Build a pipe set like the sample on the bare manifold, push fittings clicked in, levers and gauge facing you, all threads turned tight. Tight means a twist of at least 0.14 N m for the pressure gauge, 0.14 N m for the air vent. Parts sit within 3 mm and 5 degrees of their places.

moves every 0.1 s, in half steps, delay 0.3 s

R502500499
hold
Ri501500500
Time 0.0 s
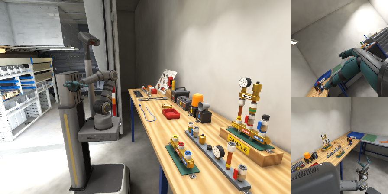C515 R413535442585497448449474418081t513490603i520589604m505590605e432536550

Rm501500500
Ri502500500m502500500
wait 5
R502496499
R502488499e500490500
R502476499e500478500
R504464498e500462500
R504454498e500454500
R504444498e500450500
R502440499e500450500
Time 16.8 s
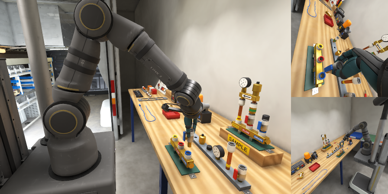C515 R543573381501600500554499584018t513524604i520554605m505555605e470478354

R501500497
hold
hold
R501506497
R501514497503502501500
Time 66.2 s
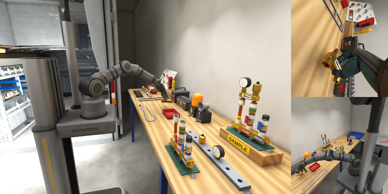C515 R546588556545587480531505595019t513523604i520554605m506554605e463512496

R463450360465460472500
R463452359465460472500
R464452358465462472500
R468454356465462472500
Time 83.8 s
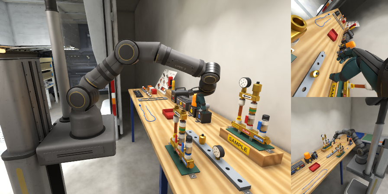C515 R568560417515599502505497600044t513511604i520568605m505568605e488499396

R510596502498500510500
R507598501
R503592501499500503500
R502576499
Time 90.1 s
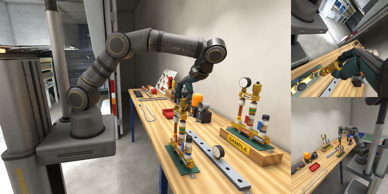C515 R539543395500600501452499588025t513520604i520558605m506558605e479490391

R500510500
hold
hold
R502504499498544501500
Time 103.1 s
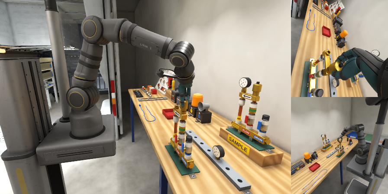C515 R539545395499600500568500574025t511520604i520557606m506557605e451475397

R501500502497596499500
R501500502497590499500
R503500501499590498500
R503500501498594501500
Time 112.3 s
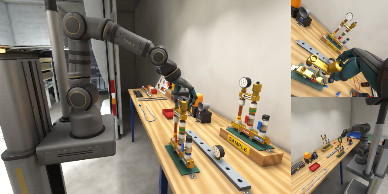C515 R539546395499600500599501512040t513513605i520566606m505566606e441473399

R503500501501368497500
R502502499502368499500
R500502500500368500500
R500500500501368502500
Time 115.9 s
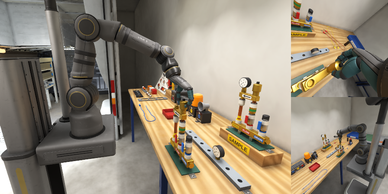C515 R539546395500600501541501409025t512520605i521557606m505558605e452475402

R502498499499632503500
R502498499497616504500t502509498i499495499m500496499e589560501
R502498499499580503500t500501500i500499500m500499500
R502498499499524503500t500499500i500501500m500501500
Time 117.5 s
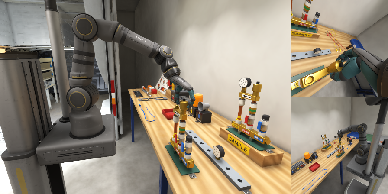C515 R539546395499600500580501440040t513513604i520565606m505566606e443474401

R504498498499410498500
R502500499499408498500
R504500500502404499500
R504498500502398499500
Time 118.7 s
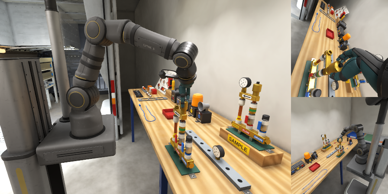C515 R540546395501600500522500597040t513513604i520565606m505566606e465480394

R500500500500416500500t500506500i500494500m500494500
R499500498500454500500i500494500m500494500
Rt500504500i500493500m500494500
Rt500504500i500493500m500494500
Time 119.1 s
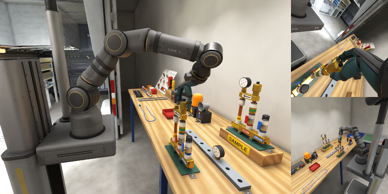C515 R540546395500600500453500588033t513516604i520562606m505562606e479490392

R500498500500500500500t500501500i500497499m500499499
Rt500507498i499495498m500497498
Rt501513497i499493498m500494498
R502500499500514500500t501517496i499491498m500492498
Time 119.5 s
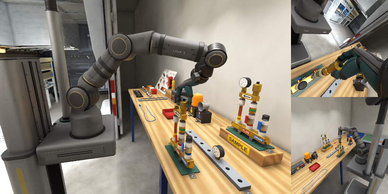C515 R539546395500600500446500584027t513518605i520558606m505558606e481491392

R500498500500554500500
R500498500500596500500i498490497m500492497
R500498500500624500500t502516496
R500498500500634500500
R500498500500634500500
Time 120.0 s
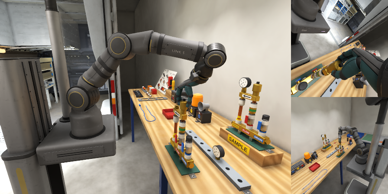C515 R539546395500600500461500592025t513520604i521557606m505557605e476487392

R500498500500634500500
R500500500500634500500
R499500498500630500500
R499500498500620500500
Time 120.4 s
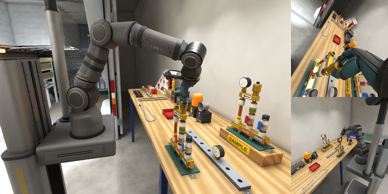C515 R539546395500600500540500592025t512520604i520557605m505557605e459477395

R500500500500608500500
R500500500499598498500
R501500502497592499500
R503500501498588501500
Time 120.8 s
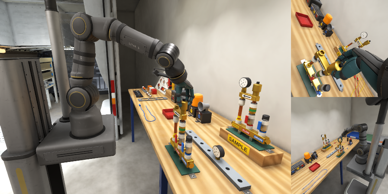C515 R539546395499600500593501538025t512520604i520557605m505557605e443474399

R503500501498590501500
R503500501498596501500
R504498500497600499500t503513497i499492498m500494498
R504498500497582499500t501505499i500497499m500497499
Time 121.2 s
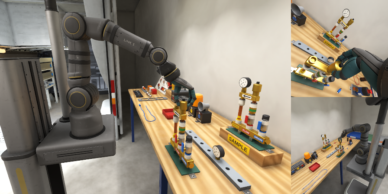C515 R539546395499600501598501482025t512520604i520557605m505557605e439473401

R504498500497550499500t500499500i500501500m500501500
R503500501497490499500t500499500m500501500
R503500501498434501500t501499500i500502500m500502500
R500500500498404501500t501498500i500503500m500502500
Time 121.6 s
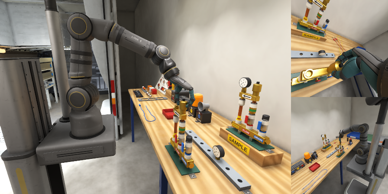C515 R539546395500600501575501434026t511519604i520557605m505558605e444474401

R501498497500402500500t501495500i500506500m500505500
R503498496500410500500i500506500m500506500
R503498496500412500500m500504500
R504500498500410500500
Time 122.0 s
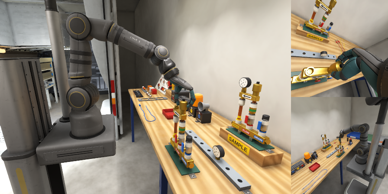C515 R539546396499600501590501457030t511518604i520560605m505561606e441473401

R502500499499406498500
R503498501501394497500t501500500
R503498501501382497500
R504498500502372499500
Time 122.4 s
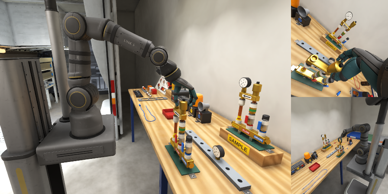C515 R539546395499600500599501517040t512513604i520566605m505566606e442473399

R504500500502368499500
R502500499502368499500
R500502500502374499500t500502500i500497500m500497500
R498500501500404500500t500505500i500495500m500495500
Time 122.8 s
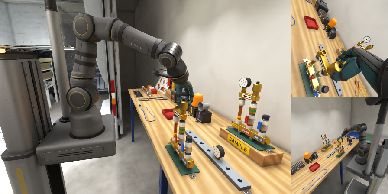C515 R539546395500600500564501577040t513513604i520566605m505566606e457477396

R498500501501442502500i500495500m500495500
R498498501501476502500t500504500i500495500m500494500
R500500500t500504500i500495500m500494500
Rt500504500i500494500m500494500
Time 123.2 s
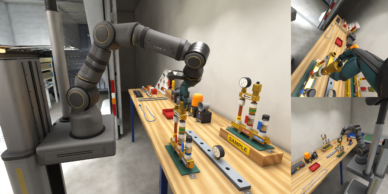C515 R540546395500600500500500600034t513516604i520562605m505562606e471484393

Rt500501500i500499500m500499500
Rt500506499i499497499m500497499
R499500498500504500500t501513497i499494498m500495497
R500500500500528500500t501520494i498490497m500491496
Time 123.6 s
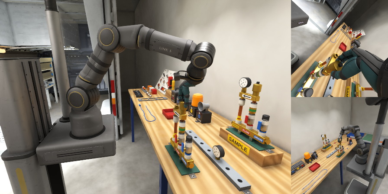C515 R539546395500600500494500600027t513518605i521558606m505557606e472484393

R500500500500560500500t502521494i498489497m500490496
R500500500500584500500t502522493i498488497m500490496
R500500500500594500500
R500500500500596500500
R500500500500592500500t504522493
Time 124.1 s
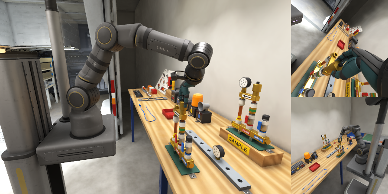C515 R539546395500600500515500599024t512520604i520557605m505556605e465480394

R502498499500566500500
Rt508522493i498490497m499489496
Rt510522494
hold
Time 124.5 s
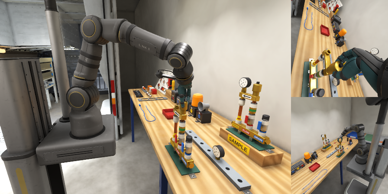C515 R539546395500600501566500575024t508520604i520556605m505557605e453475397

R502500499499502498500t511522493
R502500499
hold
R503500501500504500500t510524492i498489496
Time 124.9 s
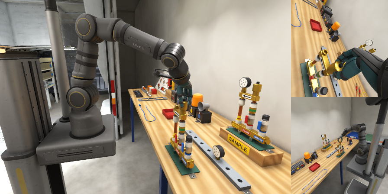C515 R539546395500600501572500570024t508520604i520556605m505556605e452475397

R501500502501524502500t510525492i498488496
R501500502501550502500
R499500503498570501500
R500500504500574500500t511524492
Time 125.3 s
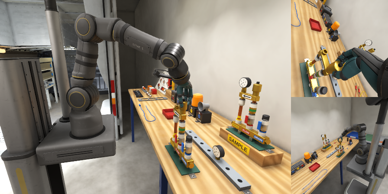C515 R539546395500600500573499568023t510520604i521557605m505555605e451475397

R502500504500554500500
R501498506502530499500t513524491i497487496m500493497
R502498508500510500500
hold
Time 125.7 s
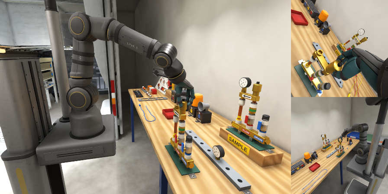C515 R539546394500600500593500536021t508521604i521557605m504553604e443474399

Rt515523492i498486496m500495498
R500500509500502500500
R500500509500520500500
R498500510499540503500
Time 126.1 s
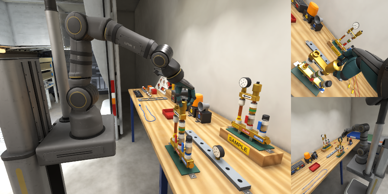C515 R539546394500600500596500529020t508522604i520557605m504552604e443474399

R499500512499556503500t516524491m500496499
R499500512500560500500
R501500513500544500500
R502498514500524500500t507520494i498488497m500496498
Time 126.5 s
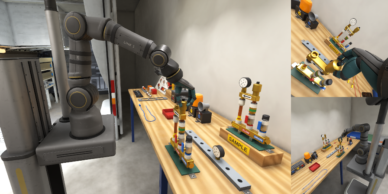C515 R539546394500600500599500515018t507523603i521556605m504551603e441473399

R503498516500508500500
hold
hold
R501500513500526500500t512518494i498488496m501495497
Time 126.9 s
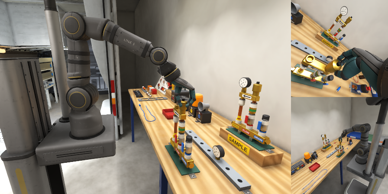C515 R539546393500600500600500491014t505525603i520556605m504549603e439473400

R501500513501552502500
R501500513501572502500t510518494i498489496m500495498
R502498514500572500500
R501498513497552499500
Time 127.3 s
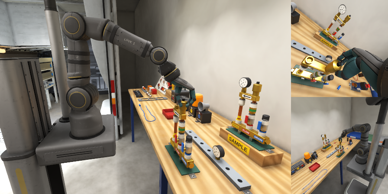C515 R539546394500600501598500478014t503526602i520555605m505550603e439473400

R503496512t513517495i498486497m500491497
R503496512499508498500
R503496512500502500500
hold
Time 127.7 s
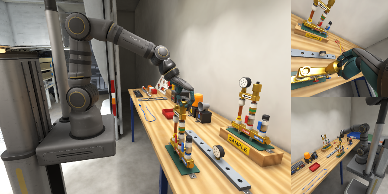C515 R539546394500600500585500447007t500532600i520554605m504550604e441473401

hold
R502498514501526502500
R502500514501552502500
R502500514498572501500
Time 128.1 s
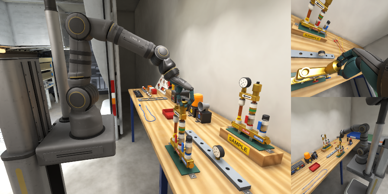C515 R539546393500600500584500446005t500534600i520554606m505549604e441473401

R505500515498572501500
R506498517498550501500t513511497i498484495m500491497
R506498517500526500500
Rt513509498i497485495m500490497
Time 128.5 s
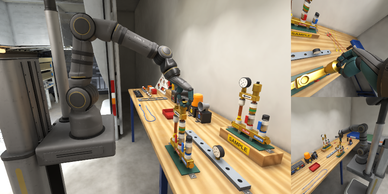C515 R539546393500600500560500420000t501540598i520552606m505547603e447474402

R506500517t513510497i496484494m499490495
Rm499489495
R506500517499502503500
R506500517499524503500
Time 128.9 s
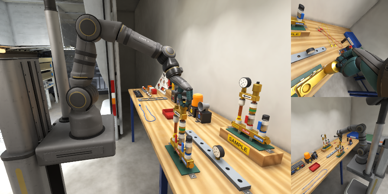C515 R539546393501600501550500414000t501541598i522551606m506546604e449475402

R507500519501550502500
R507502521500568500500
R507502519500570500500
R507502519500550500500
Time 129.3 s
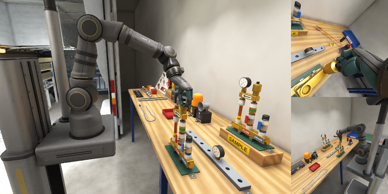C515 R539546393500600500539500408000t502542598i522550606m508546605e453475402

hold
hold
R504502518
hold
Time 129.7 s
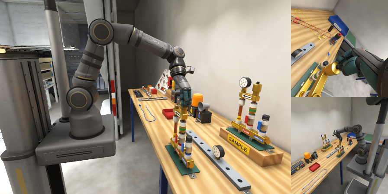C515 R539546393500600500506500400000t503547596i522548605m508547605e461478403

R504502518501502502500
R504502518501524502500
R503502516501550502500
R503502516501568502500
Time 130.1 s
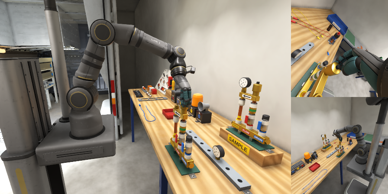C515 R539546393500600500505500400000t503548596i522548605m508547605e461478403

R503502516500570500500i496486495m496487493
R503502516500550500500
Rt510502501
R505504515501508502500m496486494
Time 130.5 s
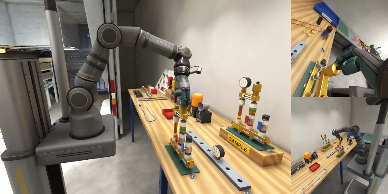C515 R539546393500600500471500404000t504550595i521547605m508547605e469482404

hold
Rt510502500m496486493
R504504514501500502500
R504504514501506502500t509493504i497494497m497492495
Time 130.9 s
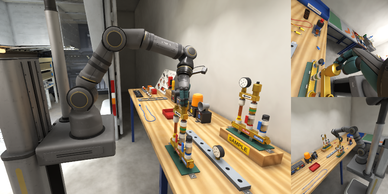C515 R539545393501600500460500408000t504550596i522546606m508547606e471484405

Rt506477508i499507500m498507499
R504504514501468502500t504466508i499517500m498517499
R506506513501420502500t505462509i500519500m499517500
R508506512501382502500t507456509i499513500m498511500
R509508515500370500500t510453507
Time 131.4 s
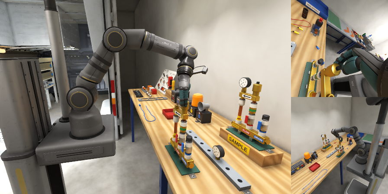C515 R539545394501600500458500409000t504549595i521550605m507551606e471483405

R510508513498368501500t517457502i499501500
R500500500500368500500t507493500
R496498497500370500500t500510501
R497500499502374499500t498515501
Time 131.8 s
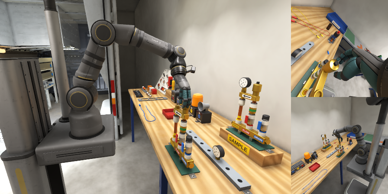C515 R539546395500600501513501401040t509512604i520566606m505565606e460478404

R500500500500386500500t498510500
R502498499501398497500
R504498498499408498500t499502500
R503498496499412498500
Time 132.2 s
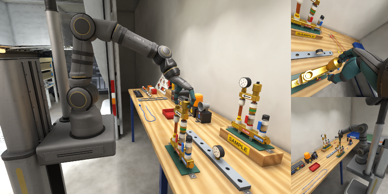C515 R539546396499600501585502447044t514510605i520567606m505566606e441473401

R504500498500412500500
R503500501502410499500
R503498501502398499500
R503498501501384497500
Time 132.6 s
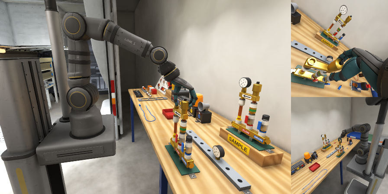C515 R539546395499600500600501501041t513513605i520566606m505566606e440473399

R504498500501372497500
R503500501501368497500
R502500499502368499500
R500500500500372500500t500502500i500497500m500497500e600546473
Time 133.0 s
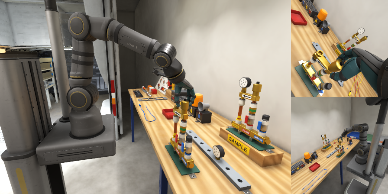C515 R539546395499600500580501559040t513513605i520566606m505566606e451475398

R500500500501404502500t500505500i500494500m500494500
R499500498501442502500m501500500
R497500499501476502500t500505500i500494500
R497500499500494500500t500504500i500494500
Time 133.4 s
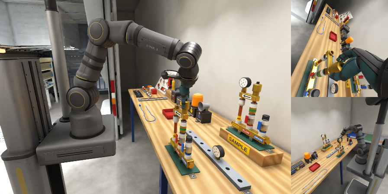C515 R540546395500600500514500599038t513514605i520564606m505564606e468482394

R500500500500522500500t500505500i500494500
R501500502500550500500t500505500i500494500
R502500499500570500500t499505500i500499500
R500498500500574500500t499505500
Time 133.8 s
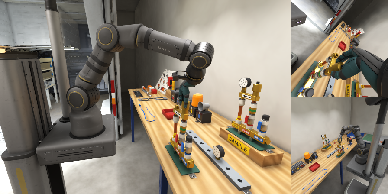C515 R539546395500600500498500600029t513519605i520557606m506565606e470483393

R501498497500554500500t500504500
Rt500505500
R504500498t500505499
Rt500503499i499495499m499497499
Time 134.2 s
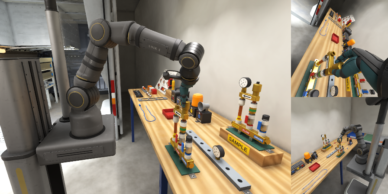C515 R539546395499600500536500593023t512525605i521556606m506566606e461478395

Rt501512496i498490497m499492498
R504500498500502500500t502520492i498486496m499488497
R503500496500518500500t502523490i498486495m499487496
R503500496499540498500t502523490i498488496
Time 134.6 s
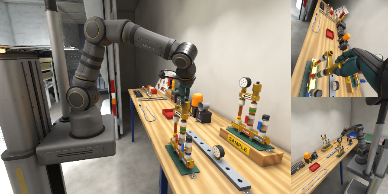C515 R539546396500600500543500590020t513527605i521555606m506565605e460478395

R505498496499556498500m500486496
R506498495499560498500t500518492i498493497
R507498492500544500500t498514494i498495498m499484495
R508498489500524500500t499514493i499495498m498487496
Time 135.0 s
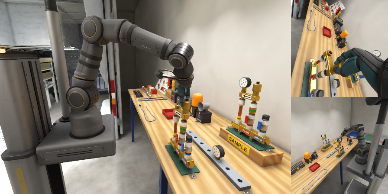C515 R538546396500600500555500584010t515534603i520549604m505565605e458477396

R507500492500508500500
hold
hold
Rt499511495m499491498
